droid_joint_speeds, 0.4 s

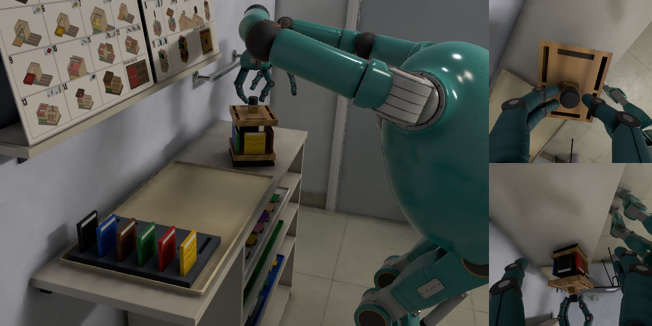R joints 100 59 -55 55 116 -96 -172, 619 -221 172, -14 55 -82, -97 -23 1, 126, tips 0 -75 146, 12 74 147, -12 74 147. L joints 128 41 -83 75 -74 91 -73, 561 23 205, 0 -1 -100, -71 -70 0, 34, tips 0 26 145, 12 -25 146, -12 -25 146. Torso joints 385. Base. Camera -140 1273 611, 46 -79 -40, -86 -51 3

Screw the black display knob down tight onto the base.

[0.00, 0.00, 0.00, -0.01, 0.00, 0.00, 0.00, 0.00, 0.000, 0.000, 0.000, 0.000, 0.000, 0.000, 0.000, 0.000, 0.000, 0.10, -0.01, -0.19, -0.01, 0.12, -0.11, 2.05, 0.73, 0.000, 0.000, 0.000, 0.000, 0.000, 0.000, 0.000, 0.000, 0.000, 0.001, 0.000, 0.000, 0.000]
